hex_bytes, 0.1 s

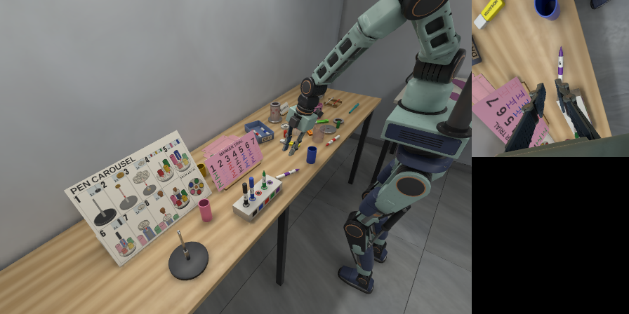R 175 596 834, -24 97 8, 61 21 -76, 23. Base. Camera 1491, -5 60 80, 100 8 0

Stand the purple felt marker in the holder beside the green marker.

88D83E84779B7AE8CAD47800800800
